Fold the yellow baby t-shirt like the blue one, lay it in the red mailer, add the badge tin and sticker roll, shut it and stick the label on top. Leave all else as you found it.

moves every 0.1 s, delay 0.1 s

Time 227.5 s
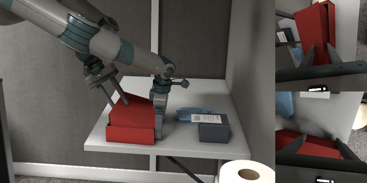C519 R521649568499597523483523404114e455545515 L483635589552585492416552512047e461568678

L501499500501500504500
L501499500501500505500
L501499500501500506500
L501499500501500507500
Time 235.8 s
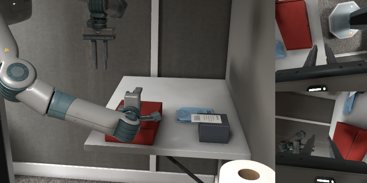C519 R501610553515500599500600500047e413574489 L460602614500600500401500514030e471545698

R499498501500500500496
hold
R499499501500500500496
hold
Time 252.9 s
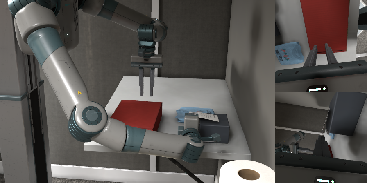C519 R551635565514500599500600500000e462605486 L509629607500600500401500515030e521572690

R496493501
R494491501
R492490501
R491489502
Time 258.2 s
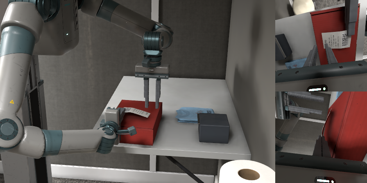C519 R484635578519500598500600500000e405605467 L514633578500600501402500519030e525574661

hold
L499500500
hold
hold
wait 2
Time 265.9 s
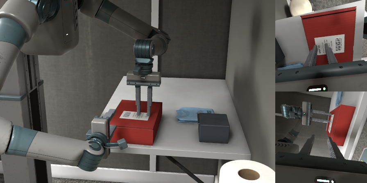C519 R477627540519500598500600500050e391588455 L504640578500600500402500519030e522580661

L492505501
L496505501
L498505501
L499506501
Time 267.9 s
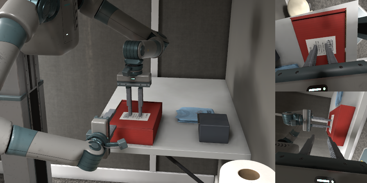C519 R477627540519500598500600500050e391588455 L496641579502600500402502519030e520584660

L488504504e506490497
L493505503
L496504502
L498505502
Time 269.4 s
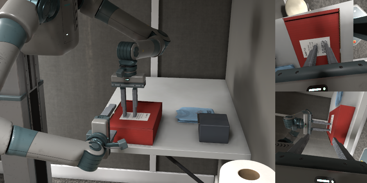C519 R477627540519500598500600500105e391589455 L491642580502600500402502519030e522581659

L500490501500500500540
L501487501500500500540
L502485501500500500540
L504483503500500501540
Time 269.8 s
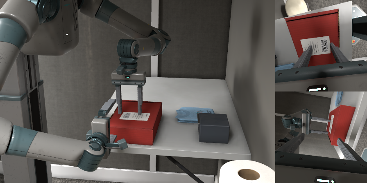C519 R477627540519500598499600501128e391589455 L492639581502600500402502519071e522580659

L506481505500500501540e511478502
L508480508500500501519e514470504
L510479509e514469507
L512479511500500501500
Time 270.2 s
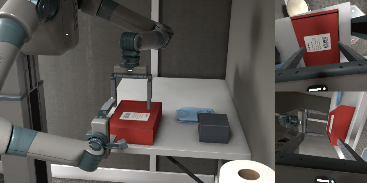C519 R478627540519500598499600501128e391589455 L494632582501600500402501519128e526574659

L513478512
L514477513
L515477513500500501500
L515478513
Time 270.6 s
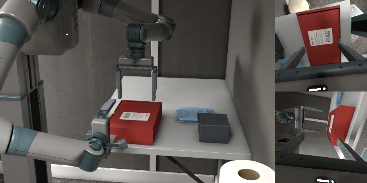C519 R478627540519500598499600501128e391589455 L499625586500600500402500519128e529566664

L515480513
L513482512
L511485510
L507490507
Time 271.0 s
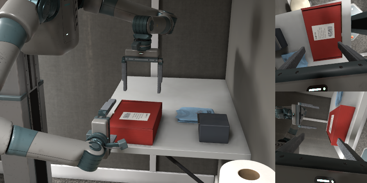C519 R478627540519500598499600501128e391589455 L504618590499600500402499519128e531560670

hold
hold
hold
L499499501
R499495501e501496500 L499495501e500496499
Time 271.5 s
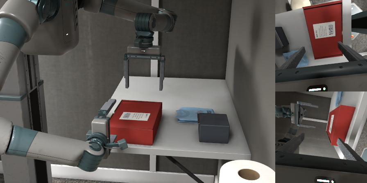C519 R478627540519500598499600501128e391589455 L506616591499600500402499519128e531558672

R499489501e501490500 L499489501e500490499
R499481501e501482500 L499481501e500481499
R499474501e500476499 L499474501e501475499
R499469501e500472498 L499469501e501472499
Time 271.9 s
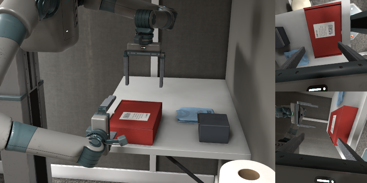C519 R478622540519500598499600501128e391585455 L506612591500600501402499519128e531555671

R499468501e500472498 L499469501e501472499
R499471501e500474499 L499471501e500473499
R499473501e500476500 L499473501e500475499
R499476501e501477501 L499476501e500477500
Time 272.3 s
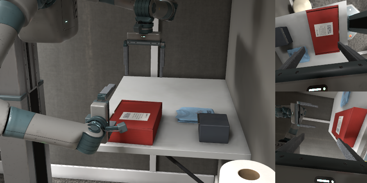C519 R477612540519500598499600500128e391575454 L506601591499600501402499519128e531545671

R499475501e501477501 L499475501e500476500
R499476501e501477501 L499476502e500476500
R499475501e501477501 L499475502e500476500
R499475501e501477501 L499476502e500476500
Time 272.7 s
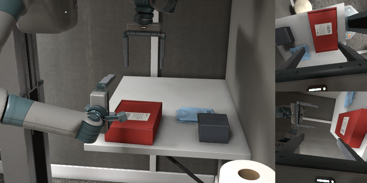C519 R477603540519500598499600501128e391567454 L506593591500600501402499519128e531536671

R499475501e501476501 L499475501e500476499
R499478502e502478502 L499479501e499477500
R499485502e502483503 L499485501e499483500
Re502492502
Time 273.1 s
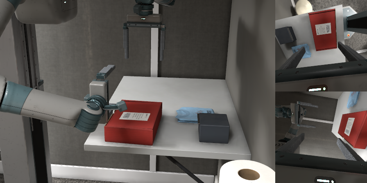C519 R477595540519500598500600501128e391557455 L506584591500600500402500519128e531526671

hold
hold
L500498501
hold
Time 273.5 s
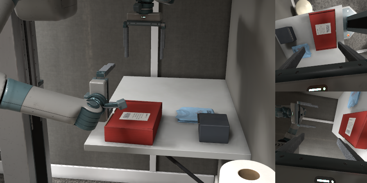C519 R477594540519500598499600501128e391556455 L506584591499600500402499519128e531526671

R499498501
hold
hold
hold
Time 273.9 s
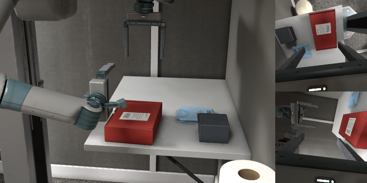C519 R477594540519500598499600501128e391556455 L506584591500600500402499519128e531526672

hold
hold
hold
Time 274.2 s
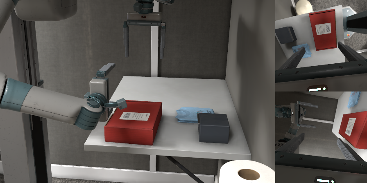C519 R477594540519500598499600501128e391556455 L506584591500600500402499519128e531526672

R499499501
done
